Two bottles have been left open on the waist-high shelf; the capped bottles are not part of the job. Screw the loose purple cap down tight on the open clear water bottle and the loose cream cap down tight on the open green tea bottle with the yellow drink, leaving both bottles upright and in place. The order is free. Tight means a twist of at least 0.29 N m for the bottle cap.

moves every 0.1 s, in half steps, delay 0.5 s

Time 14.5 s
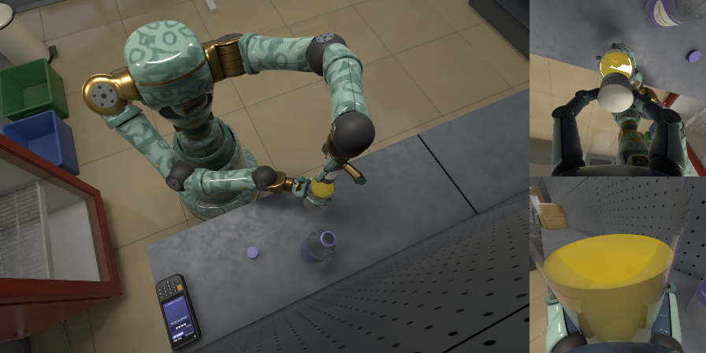C568 R542663303597501475475500403027t500476594i500514594e439678322 L535636305499600500420499440025t500516594i500480594e534610366

L496500501500606500500i500543456
L496500501499612498500
L498502501499614498500
L498502501500614500500
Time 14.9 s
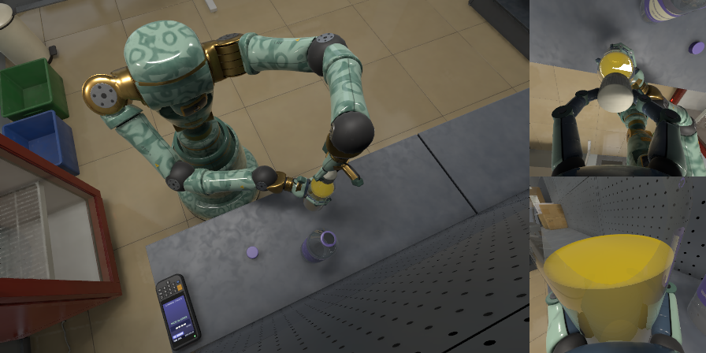C568 R542663303597501475475500403027t500476594i500514594e439678322 L535636305499600500408499460025t500516594i500480594e534611366

L496500501500614500500
L496500501500614500500
L496500501500614500500
L496500499498614501500t500466476i500543456
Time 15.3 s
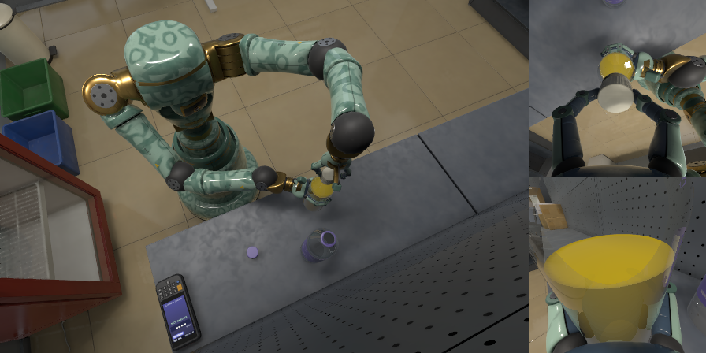C568 R542663303597502475475501403027t500476594i500514594e439678322 L535636305500600500408500538025t500516594i500480594e534613365

L496500499497614499500
L496498501497614499500
L496498501500614500500
L496498499500614500500
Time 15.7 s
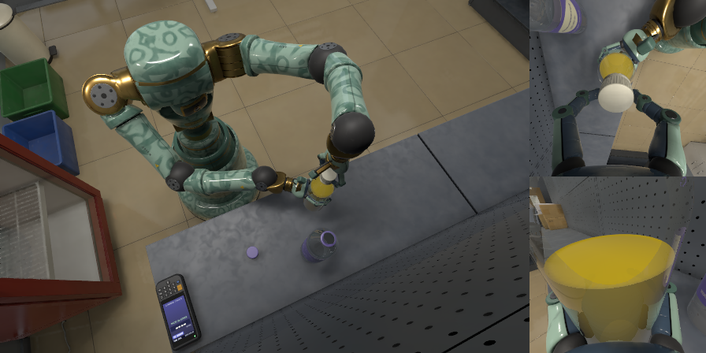C568 R542663303597501476476501403027t500476594i500514594e439678322 L535636305499600501467499594025t500516595i500481593e535615364

L496498499498614501500
L496498499498614501500
L496498501498614501500
L494500502498614501500
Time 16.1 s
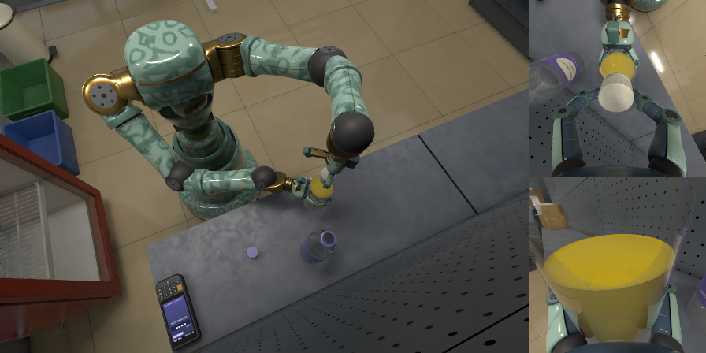C568 R542663303597501476476501403027t500476594i500514594e439678322 L535636305499600500548500588025t500517594i500481594e535617363

L494498502499612498500
L494498500500610500500
L494500500500602500500
L496500501498586501500
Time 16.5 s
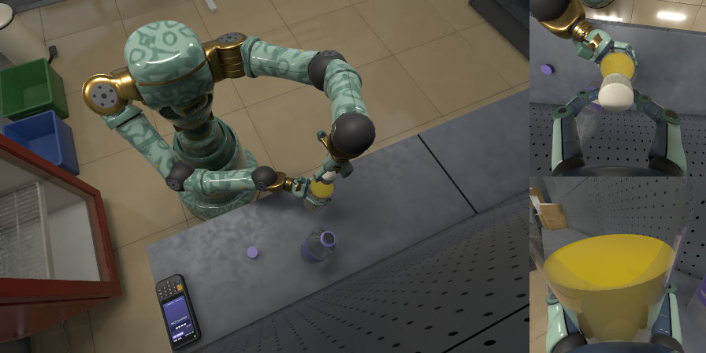C568 R541663303597501476476501403027t500476594i500514594e439678322 L535636305499600500597501523025t500517594i500481594e535619363

L496502501500568500500
L496502501500554500500
L494500502501540502500
L497500503501522502500
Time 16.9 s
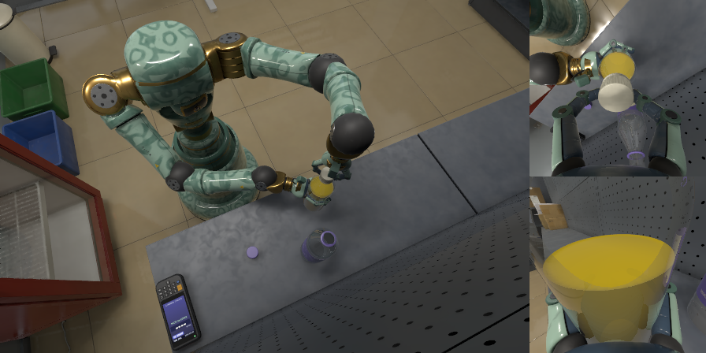C568 R541663303597501475475500403027t500476594i500514594e439678322 L535636305500600500585500447025t500517594i500481594e535620362

hold
hold
Rt500526491i500464476 L494500502502500499500t500470482i500541467e497492503
Rt500511498i500483494 Lt500487495i500524490e497488503
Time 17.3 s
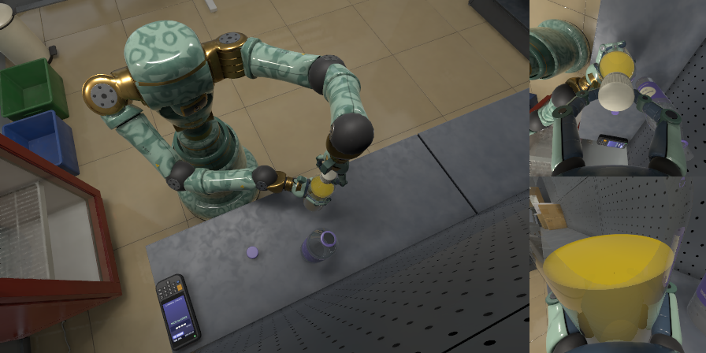C568 R542663303597501475475500403027t500476594i500514594e439678322 L535636305499600499557500418025t500517594i500481593e536621362

Rt500499500i500500501 L497500503500502500500t500501500i500500501
Rt500498500i500502500 L497500503500504500500t500503500i500497500
Rt500497500i500502500 Lt500503500i500495500
Rt500487501i500518501 Lt500507501i500492502
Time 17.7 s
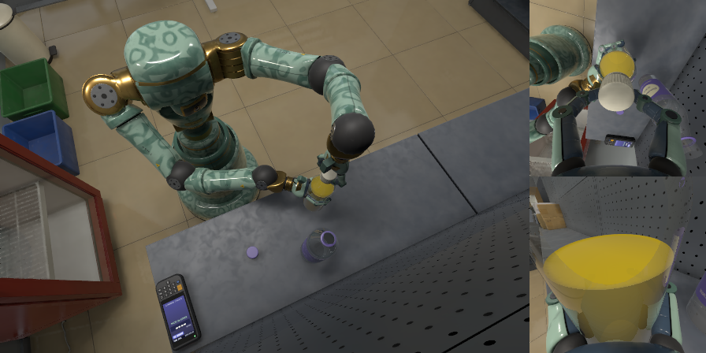C568 R542663303597501474474500403027t500476594i500514594e439679323 L535636305499600500556500417025t500517594i500481593e535620362

Rt500476500i500535500 Lt500508501i500494502
Ri500537497 Lt500506501i500496502
Ri500518498 L498492501t500502501e495488497
Rt500499500i500501500 L496480501501496497500e490478495
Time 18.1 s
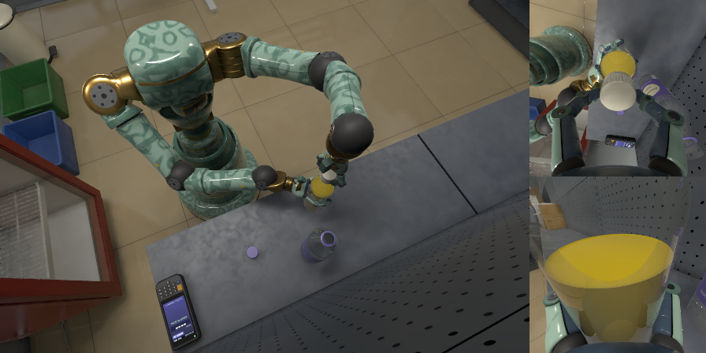C568 R542663303597501475475500403037t500471594i500519595e439678322 L535636305499600500555500416032t500521595i500479594e536619363

Rt500503501 L492458496499478496500e481464493
R496498501t500504502 L486444490494456496500e474452490
R487498504t500503502 L476458476486432496500e474456492
R473498507t500503502e480510492 L467486462478414497500e482474489
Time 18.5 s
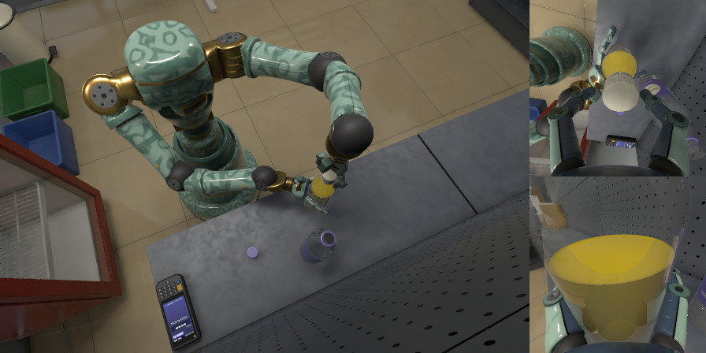C568 R542663303597501475475500403083t500448595i500554595e439678322 L535636305499600500554500416045t500529596i500472596e535618363

R447498513e458524488 L461510452472406498500e489494487
R422498519499500498500t500499500e435536487 L458524448469406502500e493506483
R402496517498494492500t500498499 L458530448471408509500e491510480
R391492508494488487500 L463532449471408516500e491518471
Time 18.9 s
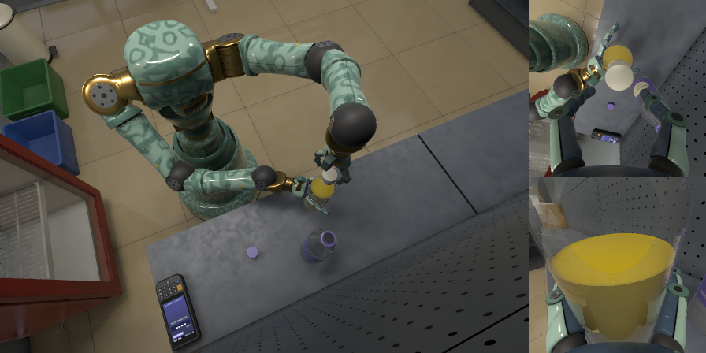C568 R541663303597502475475500403083t500451596i500550597e438679322 L533627302503600496578495437045t500528597i500472596e531609362

R391486487493482483500 L466532448475406521500e485520467
R398478466491476484500 L469532449480406528500e479516462
R406468450491476490500 L468530454487406532500
R411460440491480499500 L466530460494404533500
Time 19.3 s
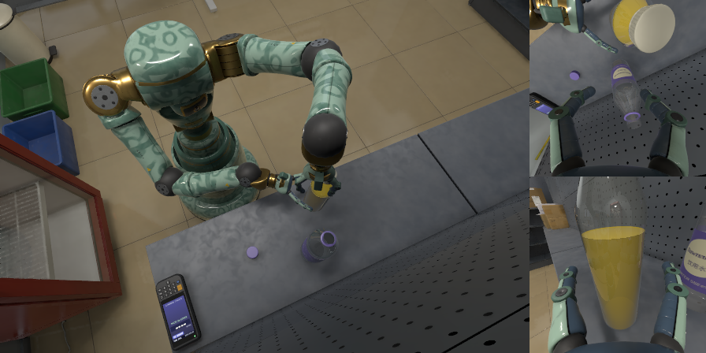C568 R526663306597499477477500403083t500451597i500550597e425685319 L525632290510597479600491503045t500528597i500472596e529609359

R414454435496488506500 L460532467502404533500
R415450439500498513500 L453536473508406531500
R416452449504508518500 L445542478512408525500e447516452
R420454461508516518500 L438546484515408520500e443516453
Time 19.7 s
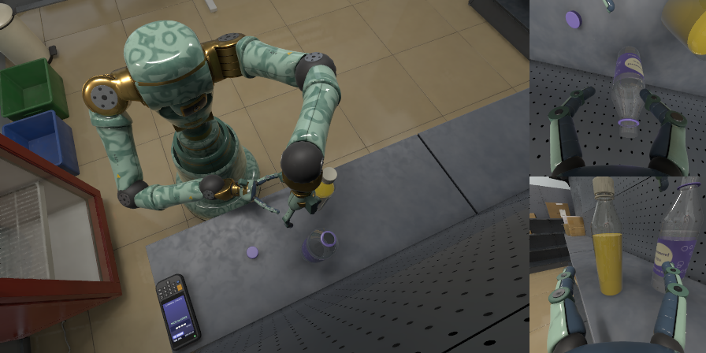C568 R504658300599488493492495400083t500450596i500550597e400678306 L518639279509596472573512567045t500528597i500472596e525612352

R433462475509518514500 L437550489516408518500e443522455
R451472486507518510500 L441556492517410513500
R470482493507514508500 L448562496516416510500
R484490497504508505500 L458566499512426505500
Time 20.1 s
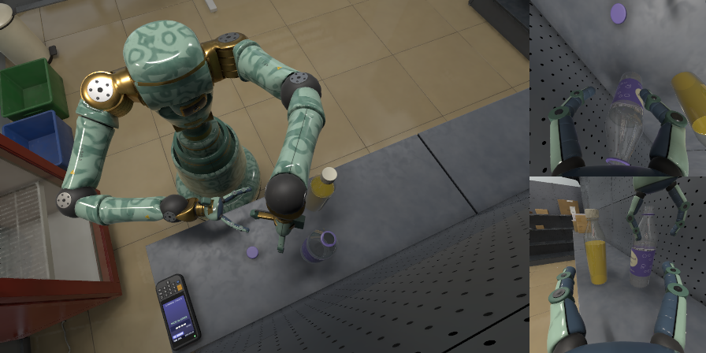C568 R485649287600497496495494400083t500450596i500550597e380652298 L508647272504598482509518598045t500528597i500472596e516616342

R494496502 L475562502507444502500
L489552504503464501500
R501498504500500500500 L497536503501482502500
L499520504500494500500
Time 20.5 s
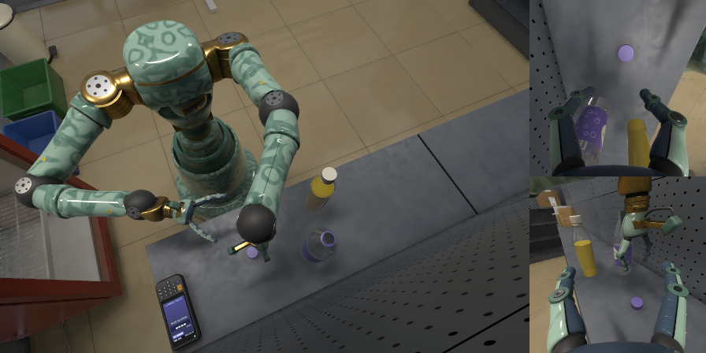C568 R474642282598506483483500401083t500450596i500550597e369644301 L495660270501600497445503583045t500528597i500472596e505621334

L499508504
hold
hold
hold
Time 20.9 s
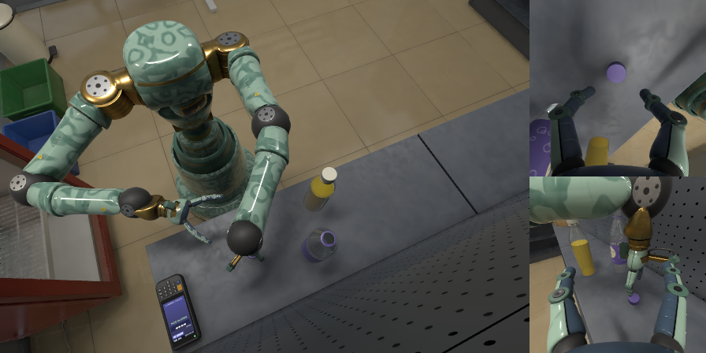C568 R473642282598507482482500402083t500450596i500550597e369643301 L491671269500600501423500563045t500528597i500472596e503627332

hold
L502498506
R506498506 L504498507
hold
L504498505
hold
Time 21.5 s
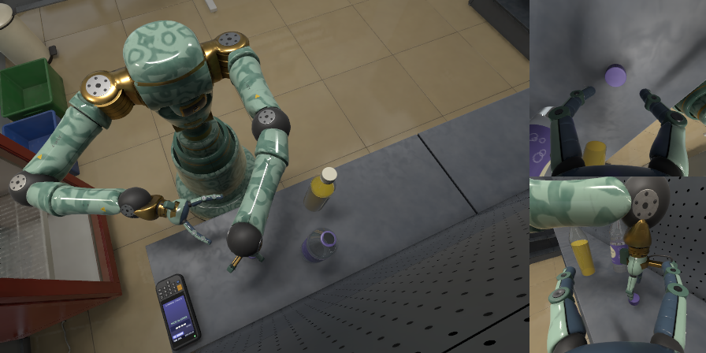C568 R473642282598507482482500402083t500450596i500550597e369643301 L491672269501600500422500563045t500528597i500472596e503628332

hold
L499506504
L501514504499500503500
L501528504
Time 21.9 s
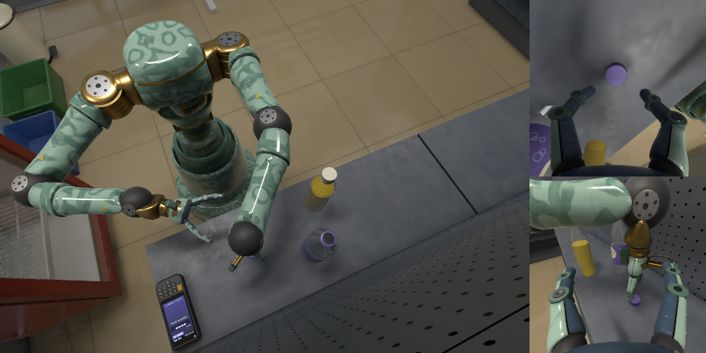C568 R473642282598507482482500402083t500450596i500550597e369644301 L492672270500600500423500563045t500528597i500472596e504628332

L501540502500500500500
L499542503
L499534504
L501522504
